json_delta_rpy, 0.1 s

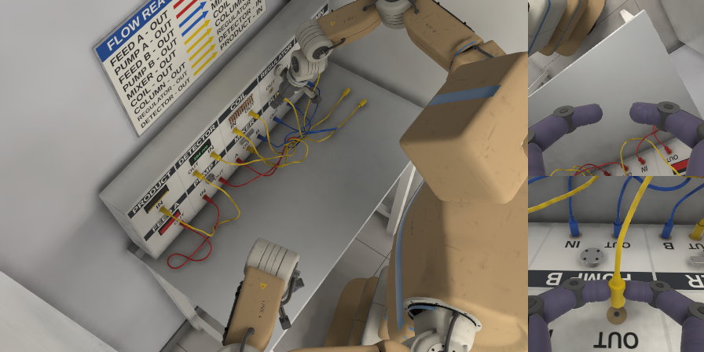R 522 -382 164, 38 -13 -92, 32 95 0, 7, tips 0 -11 128, 0 12 129. L 334 179 232, 9 -11 -99, 77 64 0, 22, tips 0 20 130, 0 -19 131. Base. Camera 134 492 1390, 25 -44 -86, -93 -35 -9

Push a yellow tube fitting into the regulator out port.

{"right": {"position": {"x": 2.9, "y": -0.3, "z": 0.7}, "grip": 0.00, "index": {"index_x": 0.0, "index_y": -0.9, "index_z": -1.1}}, "left": {"position": {"x": 0.2, "y": 0.3, "z": -0.1}}}
